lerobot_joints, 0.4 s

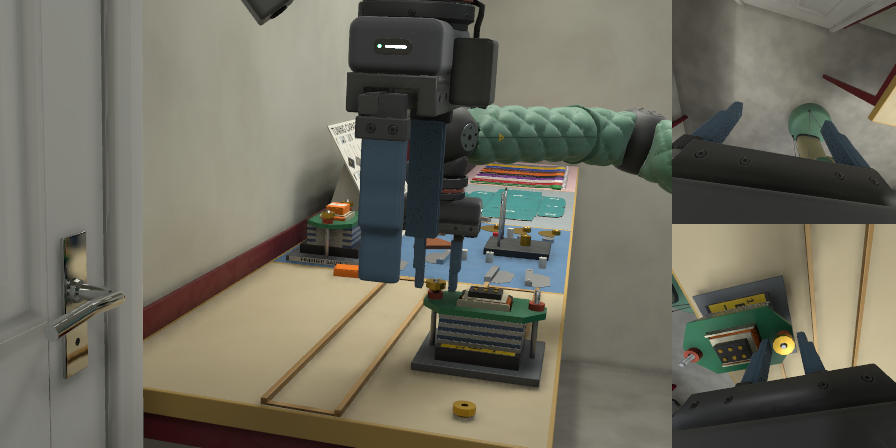R joints 110 53 -98 114 -76 92 -31, 691 -236 110, 0 0 -100, 100 2 0, 36. L joints -7 125 23 108 128 -91 28, 605 470 320, 0 0 -100, 0 -100 0, 110. Torso joints 477. Base. Camera 513 951 422, 26 -95 -19, -96 -28 4
{"right_j1.pos": 110.3, "right_j2.pos": 53.0, "right_j3.pos": -98.5, "right_j4.pos": 114.1, "right_j5.pos": -76.2, "right_j6.pos": 92.1, "right_j7.pos": -31.0, "right_grip.pos": 33, "left_j1.pos": -6.7, "left_j2.pos": 125.2, "left_j3.pos": 23.4, "left_j4.pos": 107.8, "left_j5.pos": 127.6, "left_j6.pos": -91.5, "left_j7.pos": 27.9, "left_grip.pos": 100, "t1.pos": 477.5, "forward.pos": 0.0, "left.pos": 0.0, "turn_left.pos": 0.0}

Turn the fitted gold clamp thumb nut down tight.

{"right_j1.pos": 107.6, "right_j2.pos": 53.2, "right_j3.pos": -95.2, "right_j4.pos": 114.1, "right_j5.pos": -77.2, "right_j6.pos": 93.7, "right_j7.pos": -81.8, "right_grip.pos": 33, "left_j1.pos": -6.7, "left_j2.pos": 125.2, "left_j3.pos": 23.4, "left_j4.pos": 107.8, "left_j5.pos": 127.5, "left_j6.pos": -91.4, "left_j7.pos": 27.9, "left_grip.pos": 100, "t1.pos": 478.7, "forward.pos": 0.0, "left.pos": 0.0, "turn_left.pos": 0.0}
